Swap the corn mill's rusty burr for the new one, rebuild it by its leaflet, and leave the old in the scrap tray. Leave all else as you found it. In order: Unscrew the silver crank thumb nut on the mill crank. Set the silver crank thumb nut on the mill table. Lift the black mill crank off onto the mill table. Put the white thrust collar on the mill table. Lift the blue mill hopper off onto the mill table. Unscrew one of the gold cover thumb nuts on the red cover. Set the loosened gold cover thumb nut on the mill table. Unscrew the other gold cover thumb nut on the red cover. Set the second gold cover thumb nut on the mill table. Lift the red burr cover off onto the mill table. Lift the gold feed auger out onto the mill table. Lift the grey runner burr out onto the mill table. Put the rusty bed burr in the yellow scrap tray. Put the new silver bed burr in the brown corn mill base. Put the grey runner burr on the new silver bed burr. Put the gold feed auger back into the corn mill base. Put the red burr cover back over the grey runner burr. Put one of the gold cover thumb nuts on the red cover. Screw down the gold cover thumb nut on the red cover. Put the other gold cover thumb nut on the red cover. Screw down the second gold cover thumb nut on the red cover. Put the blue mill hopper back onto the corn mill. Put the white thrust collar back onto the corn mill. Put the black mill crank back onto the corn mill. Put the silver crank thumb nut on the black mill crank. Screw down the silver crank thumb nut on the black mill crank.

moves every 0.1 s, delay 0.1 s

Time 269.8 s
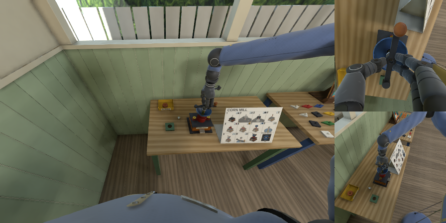C548 R570643399507600500518499402014t500480675i515520678m485515677e638513334

R499498499
hold
hold
R499501499i500478490
R499506499
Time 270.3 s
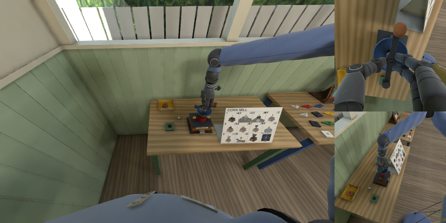C548 R570643399507600500518499402014t500480675i515520678m485515677e638513334

R499508499
R499507499
R498503499
R498500499
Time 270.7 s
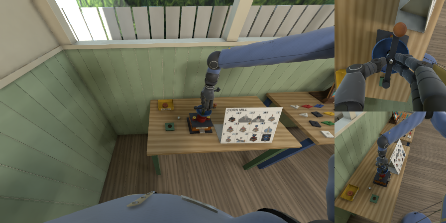C548 R570647399507600500518499402014t500480675i515519678m485515677e638516335

hold
hold
Rt500512496i500488496m500493498
R499497499t500501500i500499500m500499500
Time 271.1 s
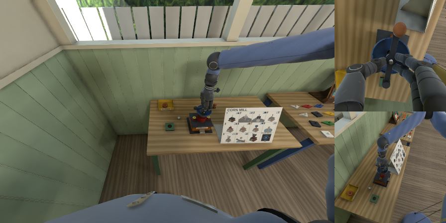C548 R570647399507600500518499402014t500480675i515519678m485515677e638516335

Rt500499500i500501500m500501500
R499495499t500498500i500502500m500503500
R499484499t500497499i500503499m500504499
R499472499t500493499i500507499m500510500
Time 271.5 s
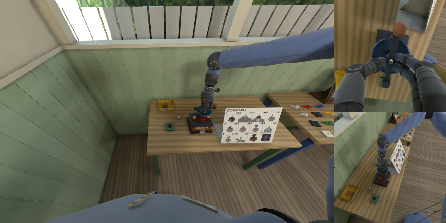C548 R570647399507600500518499402019t500477676i515522678m485517677e638516335

R497462499500501500500t500491500i500510500m500512501e500480494
R492458502500503500500i500508500m500510501e495477496
R476465510500506500500t500496501
R460480518499509501500m500503500
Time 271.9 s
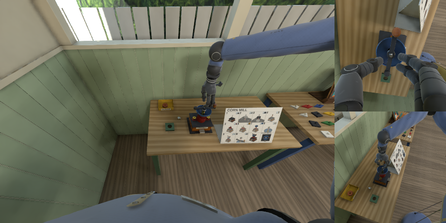C548 R570635399507600501517500401035t500470676i515529678m485527678e637508332

R451502523499511501500
R451520522500513501500
R455533519501514501500e465529529
R460539517501515502500e467532526
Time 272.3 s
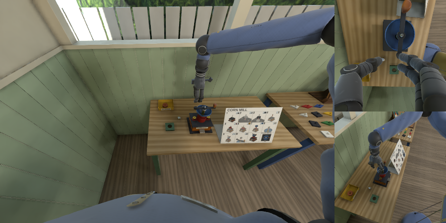C548 R551632408505600499500499400041t500467677i515532678m485531678e623510343

R465545514501515502500e473537522
R469549512501515502500e477542519
R474553510502515502500e480544516
R478555509502514502500
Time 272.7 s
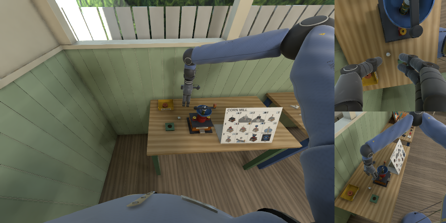C548 R536651415503600498477498403041t500467677i515532678m485531678e609525353

R483557506502512502500
R488558503502511501500
R494556501502509501500
R497550500502506501500e493535502
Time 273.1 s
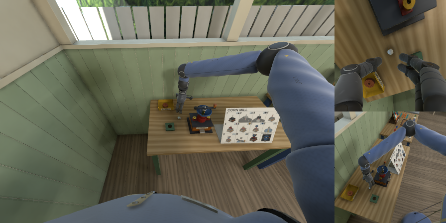C548 R528675419501600498459499409041t500467677i515532678m485531678e602543357

R499540499
R499528499
R500515499
hold
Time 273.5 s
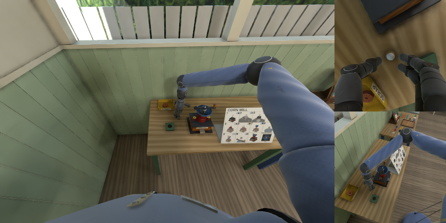C548 R527693419500600499455499411041t500467677i515532678m485531678e599555358

hold
hold
R500506499t500504500i500497500m500496500
R501513499t500505500i500496500
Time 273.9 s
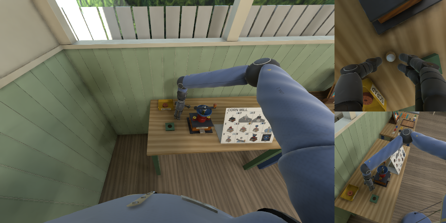C548 R528694419500600500455500411041t500467677i515532678m485531678e599556358

R500514498t500505500i500496500m500496500
R499510499t500505500i500496500m500496500
R499507499t500505500i500496500m500496500
R500504499t500505500i500496500m500496500
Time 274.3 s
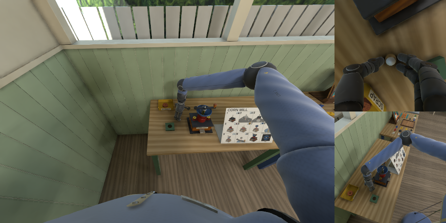C548 R528700419500600500455500411031t500473677i515528678m485527678e598559358

R499501499t500499500i500496500m500496500
R499500499t500498500i500496500m500496500
Ri500496500m500501500
Rt500506498i500498499m500498499
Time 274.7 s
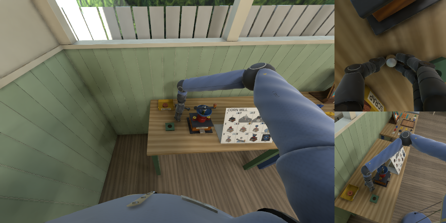C548 R528701419500600500455500411025t500475676i515523678m485523678e598560358

Rt500512497i500495498m500494498
Rt500516495i500491497m500489497
R499497499
R499486499i500490497m500489497
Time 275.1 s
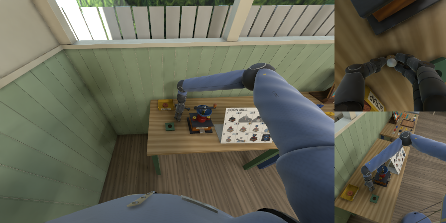C548 R528702419500600500455500411021t500479676i515523677m485522678e598561358

R499473499
R499462499
R500457499e505474500
R500454500e504471500
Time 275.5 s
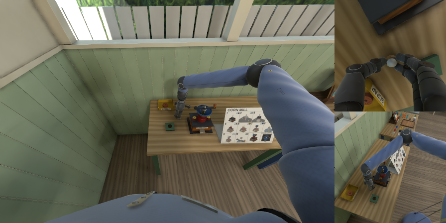C548 R528692419500600500455500411021t500479676i515523677m485522678e601555358

R498454500
R499456499499499500500
R501455499499497500500
R504449497499489500500
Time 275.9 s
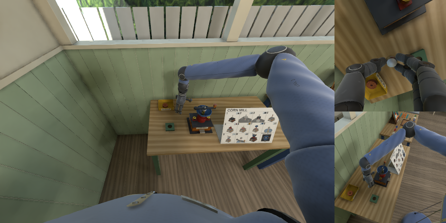C548 R528674419500600501455500411021t500479676i515523677m485522678e604543357

R508445494500481499500e508460493
R517444489500474499500e515455488
R525447485500469500500e523459483
R534453480499465500500e529461478
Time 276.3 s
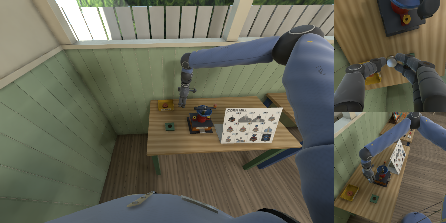C548 R532652416500600501479501402021t500479676i515523677m485522678e610526352

R540461476499464499500
R544469474499465499500
R547477472499466500500
R547490472499470500500
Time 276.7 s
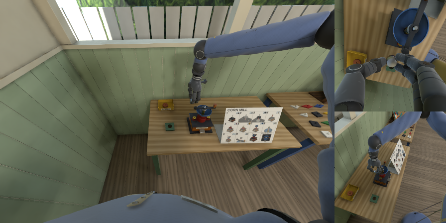C548 R549634407500600501531501405021t500479676i515523677m485522678e625509341

R544501474499475499500e533494474
R531511481499482499500e521500484
R516515489499489499500
R505511495
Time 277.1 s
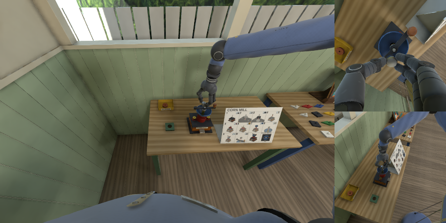C548 R566634397500600500564501423021t500479676i515523677m485522678e639506330

R500503498500499500500
hold
hold
hold
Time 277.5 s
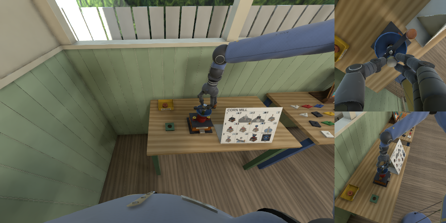C548 R568638396500600500567500426021t500479676i515523677m485522678e641507329

hold
R503501506500500498500
R506503511499500497500
R505505509t500512496i500490497m500488496
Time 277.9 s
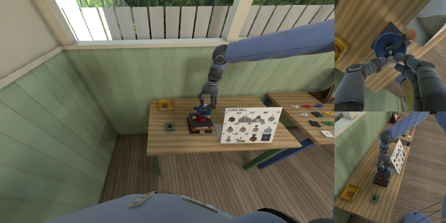C548 R569638397501600500567500426021t500479676i515523677m485522678e640507330

R502506504
R501506500
R499506498
hold
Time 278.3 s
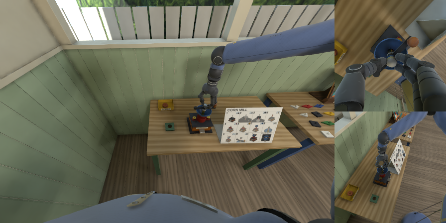C548 R571641399502600499567498426021t500479676i515522677m485522678e638509332

R499500499
hold
hold
R499500500500521500500
R500500500500543500500e504513501
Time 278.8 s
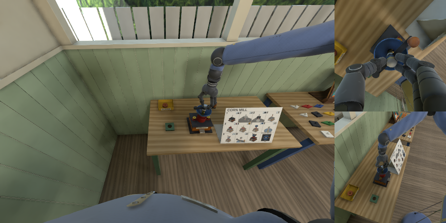C548 R571642399502600499567498426020t500479676i515522677m485522678e639510332

R500500500500551500500
R501500499500552500500
R501500499500551500500e507516499
R500500499499550500500
